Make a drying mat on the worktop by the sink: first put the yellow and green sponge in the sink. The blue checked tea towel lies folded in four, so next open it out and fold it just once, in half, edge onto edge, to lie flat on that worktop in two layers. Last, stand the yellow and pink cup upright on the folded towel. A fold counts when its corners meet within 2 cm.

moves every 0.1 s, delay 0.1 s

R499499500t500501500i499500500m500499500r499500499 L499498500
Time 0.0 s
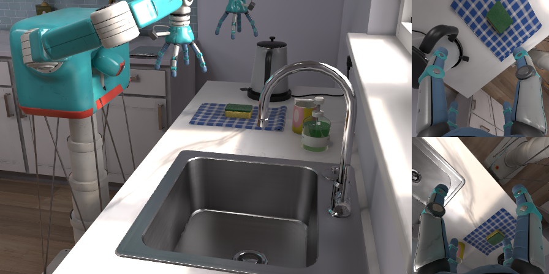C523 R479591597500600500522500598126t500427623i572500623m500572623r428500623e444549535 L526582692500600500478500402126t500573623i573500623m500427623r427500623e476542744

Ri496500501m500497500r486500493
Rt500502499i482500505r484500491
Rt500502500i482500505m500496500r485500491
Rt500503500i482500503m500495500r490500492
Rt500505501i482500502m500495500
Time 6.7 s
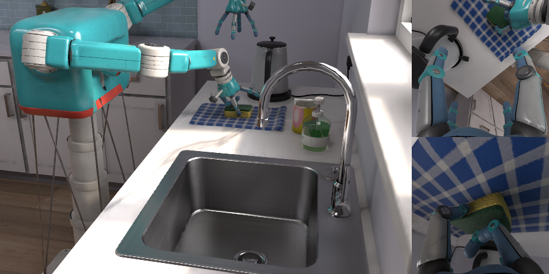C523 R526639653538590521489482598051t500469624i483500579m500533624r407500611e460580586 L526583692499600500478500402126t500573623i573500623m500427623r427500623e476542744

R490461489500503500500
R490465478500504501500e502477472
R491472464499505501500e500478463
R492484452499508501500
R493493446500510501500
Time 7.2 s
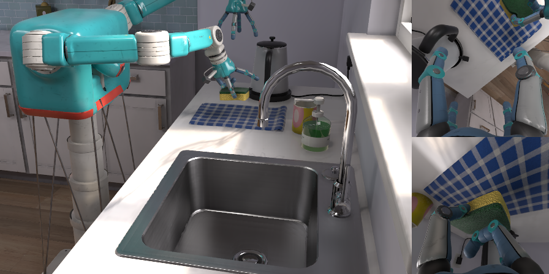C523 R521622641540590517497483598051t500469624i483500579m500533624r407500611e460569569 L526582692499600500478500402126t500573623i573500623m500427623r427500623e476542744

R492500441500511501500
R493500440499510501500
R493500440499509501500e484496454
R493499440499509502500e481495456
R493499439499509502500e479498458
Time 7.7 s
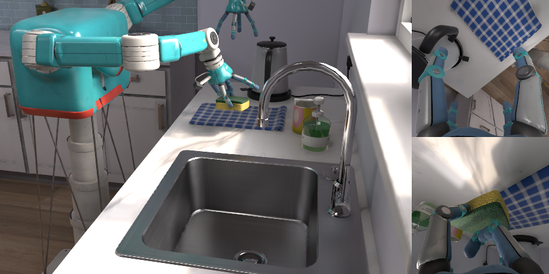C523 R518622608541591509515484597051t500469624i483500579m500533624r407500611e453567543 L526582692499600500478500402126t500573623i573500623m500427623r427500623e476542744

R493501439499509501500e477500460
R494499440499509501500e476498464
R493500440499509501500e475498467
R493500439499509501500e473496469
R493500439500509501500
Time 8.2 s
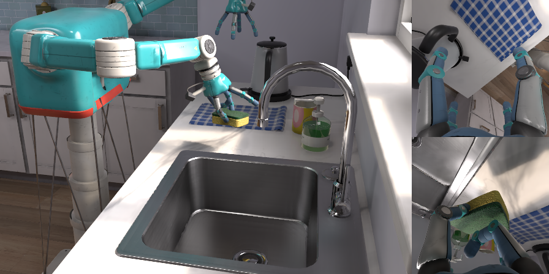C523 R514623575539592501532485594051t500469624i483500579m500533624r407500611e439566524 L526583692499600500478500402126t500573623i573500623m500427623r427500623e476542744

R493499439500510501500
R494501441499511501500
R495509443499511501500
R496518449499509501500
R498530459
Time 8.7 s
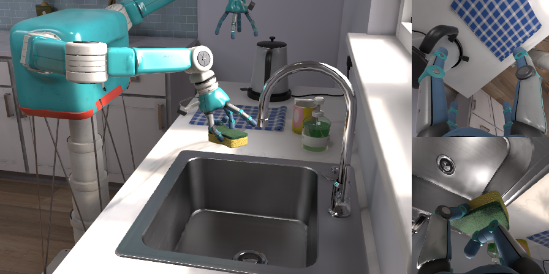C523 R511626543537593493549487586051t500469624i483500579m500533624r407500611e427568513 L526582692499600500478500402126t500573623i573500623m500427623r427500623e476542744

R501539470e497515496
R503544482
R504545490
R503547494
R504546494500501499500
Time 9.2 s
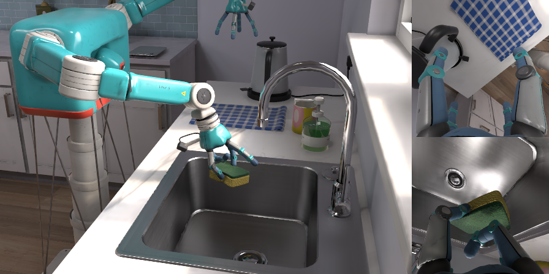C523 R512649531536593492551488585051t500469624i483500579m500533624r407500611e428580513 L526583692499600500478500402126t500573623i573500623m500427623r427500623e476542744

R504546494
R503546495
R503541496
R503536497
R503528498
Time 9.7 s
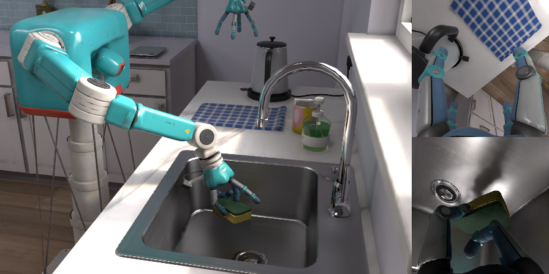C523 R515674528536593492552487585051t500469624i483500579m500533624r407500611e432594519 L526582692499600500478500402126t500573623i573500623m500427623r427500623e476542744

R502523499
R502520500e506512511
R501519500e506511511
R500511500
R499503500
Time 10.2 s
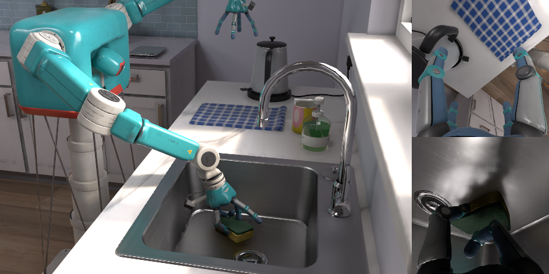C523 R516686527536593492552487585051t500469624i483500579m500533624r407500611e434601524 L526582692499600500478500402126t500573623i573500623m500427623r427500623e476541744

hold
hold
Rt500482499m500513500
hold
Rt500485499m500513499
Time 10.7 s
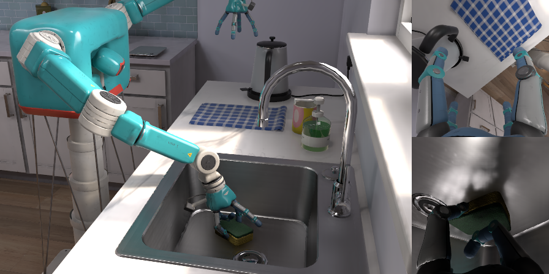C523 R516687527537593492552487585071t500457624i483500579m500541624r407500611e434601524 L526582692499600500478500402126t500573623i573500623m500427623r427500623e476541744

Rm500509499
hold
hold
hold
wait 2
R498482501t500493500i524500532m500507500r534500512 L499510491500503500500
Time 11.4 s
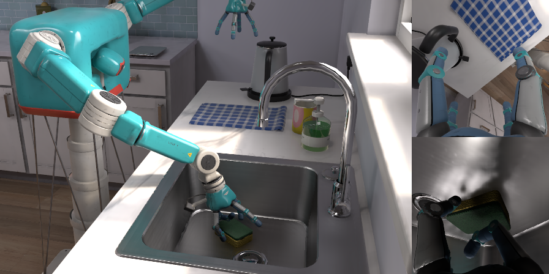C523 R516687527537593492552487585085t500451623i483500579m500549623r407500611e434601524 L526582692499600500478500402126t500573623i573500623m500427623r427500623e476541744

R496466501t500484500i574500545m500515500r528500512 L500521481500506500500
R495459501t500478500i585500540m500522500r515500509 L501526476500508500500
R493460501t500482499i568500517r499500502 L501525476500508499500
R493455501i540500497 L501526476500508499500
R492452502i516500496 L500525477500508499500
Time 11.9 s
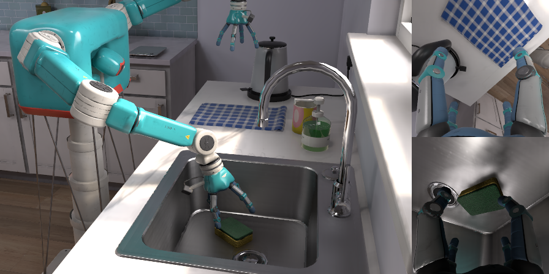C523 R514669528537593491552487585126t500428623i561500627m500571623r428500623e429589516 L527594682500600500467500406126t500573623i573500623m500427623r427500623e482547738

R492449502e491469488 L500525477500508500500
R491448502t500501500i503500499 L501524478500508500500
R491447502 L501522481500509500500
R490446502 L500520482500510499500
R486447502 L500519484500511499500
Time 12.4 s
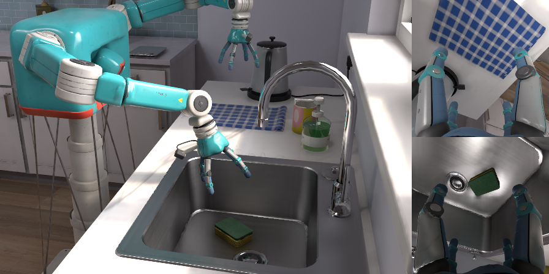C523 R510642529537593491552487584126t500427623i572500623m500573623r427500623e423573510 L527608670500600500452500412126t500573623i573500623m500427623r427500623e486554729

R483450501500499501500 L500518485500512500500
R477454499500497503500 L500517485500513500500
R472457498500496506500e481475494 L500517485500513500500
R467462497501495508500 L500516486500512500500
R462467497501494509500 L500515487500512500500
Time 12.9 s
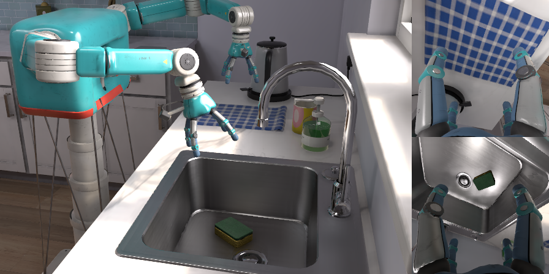C523 R498617528532595493549490587126t500428623i573500623m500573623r427500623e412560506 L528618662500600500433500426126t500573623i573500623m500427623r427500623e489560722

R460471496500494509500 L500515488500512499500
R459473495500494509500 L500515487500513499500
R458473495501494509500 L500515487499513500500
R461475496501494508500 L500514488500512500500
R475484498500496505500 L500508493500507500500
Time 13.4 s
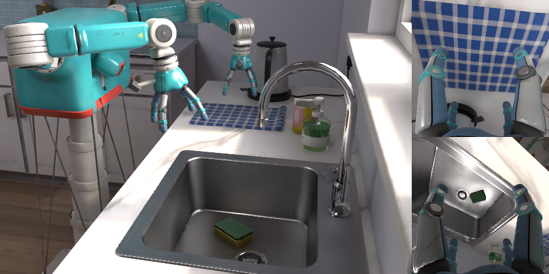C523 R476603526517599497540496591126t500428623i573500623m500573623r427500623e398553503 L528627655500600500418500443126t500573623i573500623m500427623r427500623e490565716

R491494499 L499502498
hold
hold
hold
hold
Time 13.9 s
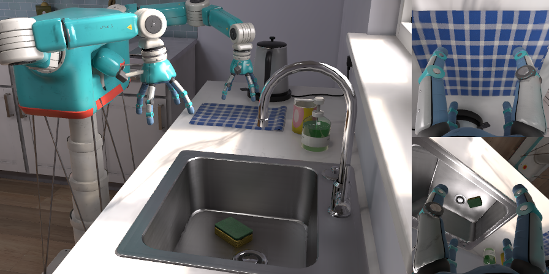C523 R472600526514599497538498592126t500428623i573500623m500573623r427500623e397553503 L528629653500600500416500446126t500573623i573500623m500427623r427500623e490566715

L499497500
L499496500
hold
hold
hold
L498510500
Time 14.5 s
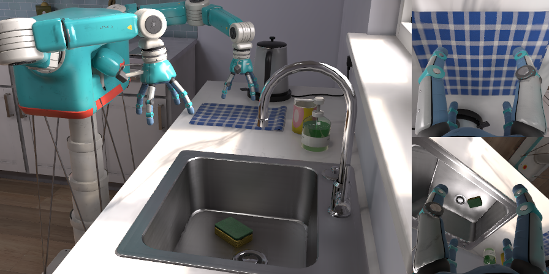C523 R472600526514599497538498592126t500428623i573500623m500573623r427500623e397553503 L528628653500600500416500446126t500573623i573500623m500427623r427500623e490566715

L498522500
L498526500
L499522500
L499520500
L499517501e500505498
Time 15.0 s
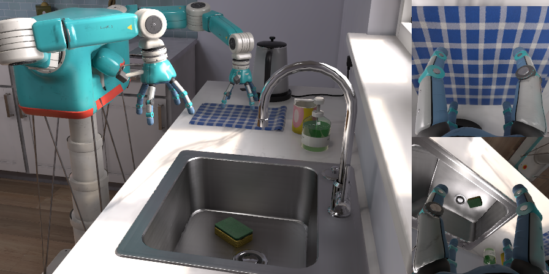C523 R472600526514599497538498592126t500428623i573500623m500573623r427500623e397553503 L528640653500600500416500446126t500573623i573500623m500427623r427500623e491572714

L499509501e500503499
Le500501500
L499499500
hold
hold
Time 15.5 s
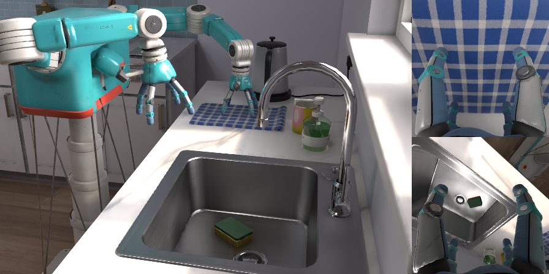C523 R472600526514599497538498592126t500428623i573500623m500573623r427500623e397553503 L528643653500600500416500446126t500573623i573500623m500427623r427500623e491573714

L499501500
L499503500
L499504500
L499504501
L499505501
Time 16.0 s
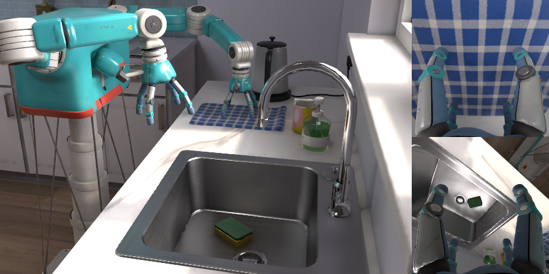C523 R472600526514599497538498592126t500428623i573500623m500573623r427500623e397553503 L528646653500600500416500446126t500573623i573500623m500427623r427500623e491574714

L499505500
L500504500
L500504500
L499504500
L499504500
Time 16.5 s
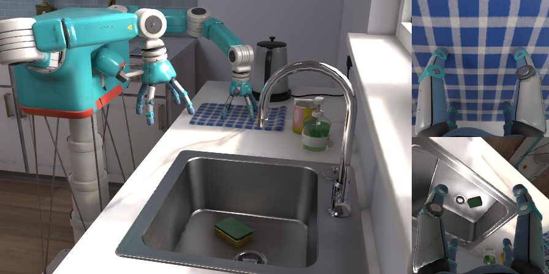C523 R472600526514599497538498592126t500428623i573500623m500573623r427500623e397553503 L528648653500600500416500446126t500573623i573500623m500427623r427500623e491576713

L499498500
hold
hold
hold
hold
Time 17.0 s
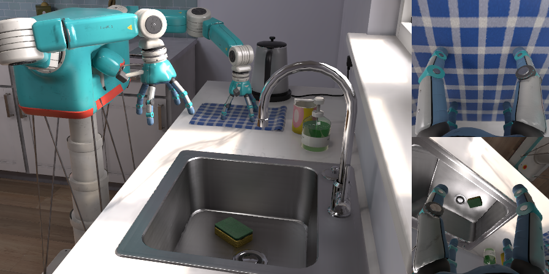C523 R472600526514599497538498592126t500428623i573500623m500573623r427500623e397553503 L528648653500600500416500446126t500573623i573500623m500427623r427500623e491575713

hold
L498500499500497500500
L495500496500490500500
L492501494500484499500
L491501493500482499500
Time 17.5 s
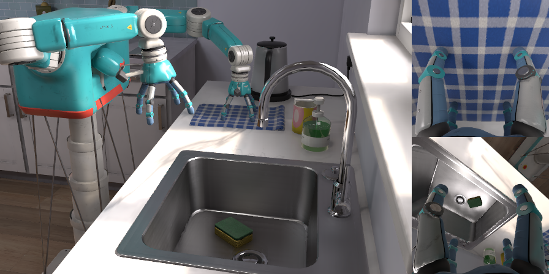C523 R472600526514599497538498592126t500428623i573500623m500573623r427500623e397553503 L526648652500600500423500436126t500573623i573500623m500427623r427500623e491575713

L491501494500481500500
L491501493500481500500
L491501493500482500500
L491501493500481500500
L492502494500481500500
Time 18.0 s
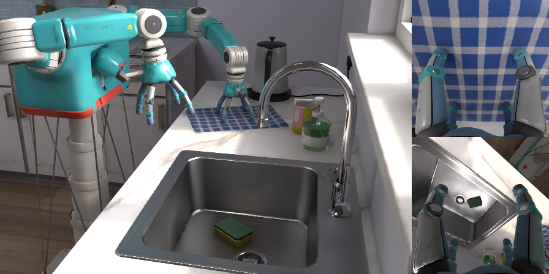C523 R472600526514599497538498592126t500428623i573500623m500573623r427500623e397553503 L522648648500600500449500414126t500573623i573500623m500427623r427500623e491575711

L492502494500481500500
L491501494500481500500r501500500
L491501493500481499500
L491502493500481499500
L491502493500481500500r501500501
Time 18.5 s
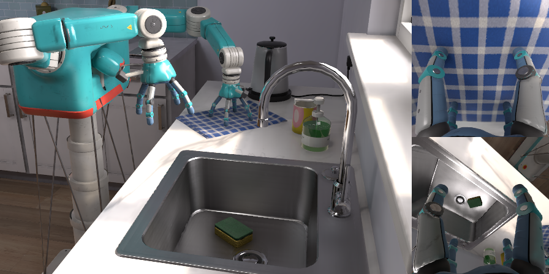C523 R472600526514599497538498592126t500428623i573500623m500573623r427500623e397553503 L518648645500600500480500402126t500573623i573500623m500427623r427500623e491574709

L491502493500482500500
L491502493500482500500
L491501494500481500500
L491502494500481500500m500501500
L492502493500481499500
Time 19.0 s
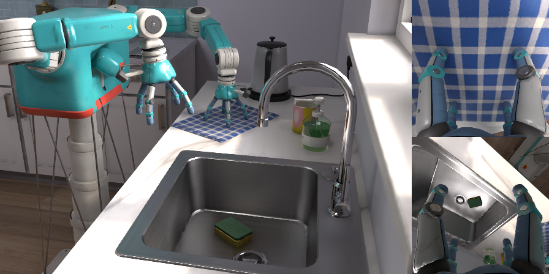C523 R472600526514599497538498592126t500428623i573500623m500573623r427500623e397553503 L514648641500600500514500401126t500573623i573500623m500427623r427500623e490574707

L491501493500481499500
L491502493500481500500
L492502493500481500500m500501501
L492501493500481499500
L491501494500481499500m500501501
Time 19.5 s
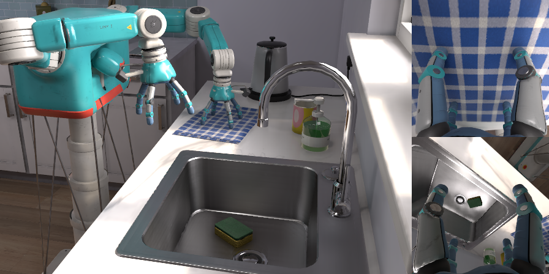C523 R472600526514599497538498592126t500428623i573500623m500573623r427500623e397553503 L510648638500600500546500411126t500573623i573500623m500427623r427500623e490573705

L491502494500481500500
L491502493500481500500i499500500
L493501494500485499500r501500500
L496502497500492499500
hold
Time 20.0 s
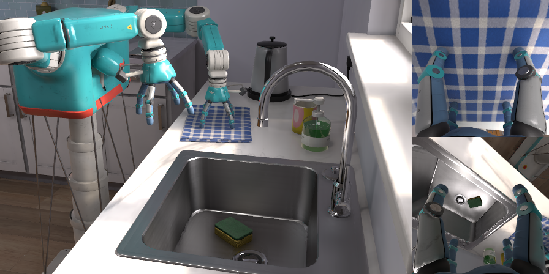C523 R472600526514599497538498592126t500428623i573500623m500573623r427500623e397553503 L507648635500600500568500427126t500573623i572500623m500427623r428500623e490573703

hold
L499488499
L499476497501500500500i500500501
L499475490500504500500
L498482483500510500500r499500500
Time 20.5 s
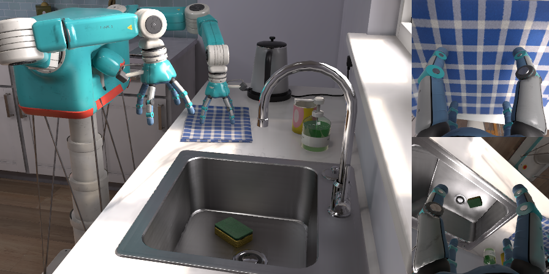C523 R472600526514599497538498592126t500428623i573500623m500573623r427500623e397553503 L507641633500600500566500425126t500573623i573500623m500428624r428500623e490569702

L499487475500514500500m500499500
L498490470500517500500i500500499
L498492467500518499500
L498493470500517499500
L498495482500511500500i501500500
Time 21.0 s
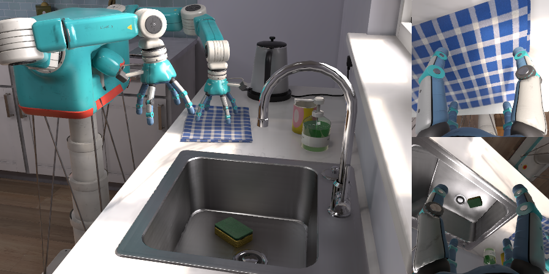C523 R472600526514599497538498592126t500428623i573500623m500573623r427500623e397553503 L506637618500600500541500409126t500573623i572500623m500427624r427500623e486570687

L499497494
hold
hold
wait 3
L500499500
hold
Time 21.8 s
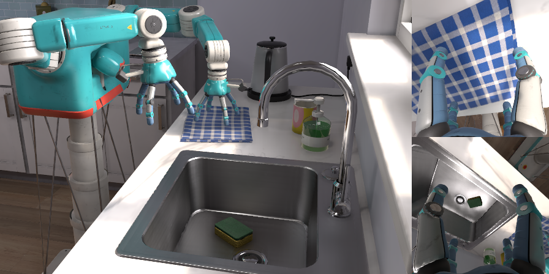C523 R472600526514599497538498592126t500428623i573500623m500573623r427500623e397553503 L506636616500600500538500408126t500573623i573500623m500427624r427500623e486570685

hold
L499499501
hold
Li501500499r499500499
Li507500496r493500497
Li515500492r488500494
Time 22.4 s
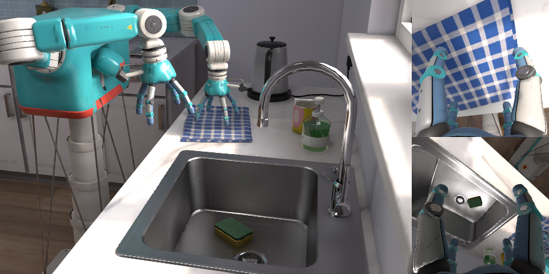C523 R472600526514599497538498592126t500428623i573500623m500573623r427500623e397553503 L506637616500600500538500408126t500573623i573500623m500427624r427500623e486570685

Lr480500487
Li514500491r484500489
Li510500493r488500491
Li508500493
Li506500495
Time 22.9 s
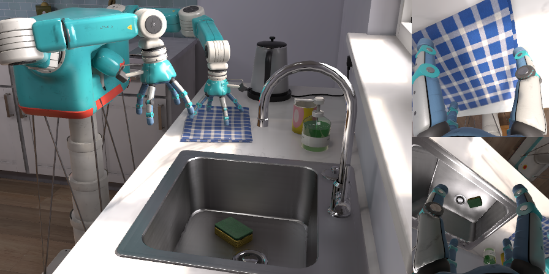C523 R472600526514599497538498592126t500428623i573500623m500573623r427500623e397553503 L506637616500600500538500408126t500573623i592500612m500427624r406500610e486570685

Li503500497
L499500496500503500500t500492500m500509500r499500499
L499502489500509500500t500488500m500513500
L499504484500513500500t500489500
L498505482500514499500t500491500m500509499
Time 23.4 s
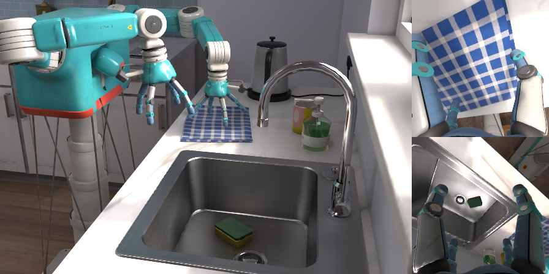C523 R472600526514599497538498592126t500428623i573500623m500573623r427500623e397553503 L506638613500600500530500405113t500563624i596500609m500437624r404500609e484572680

L498505482500515499500t500493500m500509499
L499504483500515500500m500510499
L499504483500514500500t500495500m500511500
L499504482500514500500t500494500m500512500
L499503486500512499500t500493499m500512500
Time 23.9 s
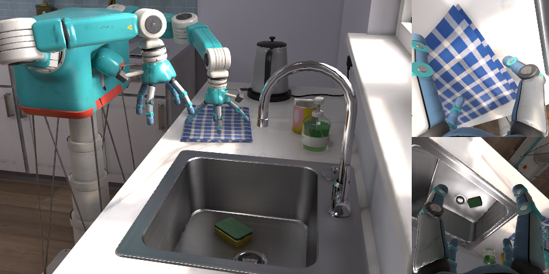C523 R472600526514599497538498592126t500428623i573500623m500573623r427500623e397553503 L506641604500600500504500400089t500554624i596500608m500451623r404500608e477576668

L499500493t500492500m500512500
Lt500492500m500512500
Lt500493500m500512500
Lt500492500m500512500
Lt500488500m500505500
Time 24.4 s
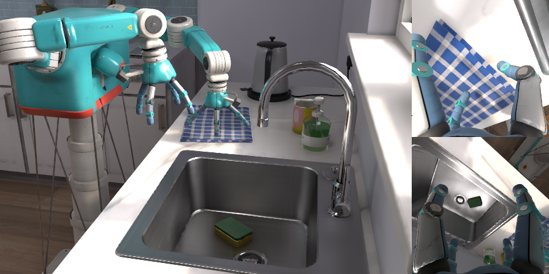C523 R472600526514599497538498592126t500428623i573500623m500573623r427500623e397553503 L506642601500600500496500400061t500542623i596500608m500468623r404500608e476577666

Lt500488500m500505500
Lt500488500
Lt500496499i499500501m500510498r501500501
L499499500t500498500i501500500m500501500r500500501
L499503501t500495499i500500501m500506498
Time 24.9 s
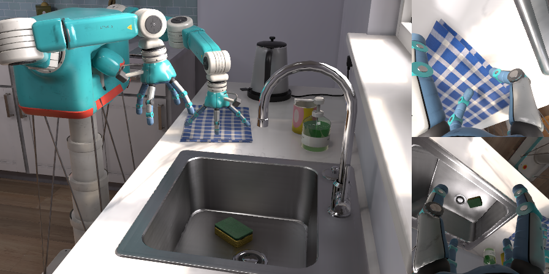C523 R472600526514599497538498592126t500428623i573500623m500573623r427500623e397553503 L506642601500600500496500400038t500528623i596500609m500477623r404500609e476577666

L499508502t500486495i497500503m500515493r503500503
L499510502t500498500i499500500m500498500r500500499
L499510502m500494502
L499509501i503500498
L499507500r497500497
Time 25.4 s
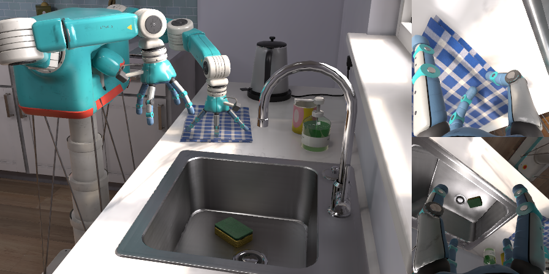C523 R472600526514599497538498592126t500428623i573500623m500573623r427500623e397553503 L506647602500600500496500400032t500524622i593500611m500478622r406500611e476580666

L499504500
Li501500499
hold
hold
Lt500496500m500504500r497500497
hold
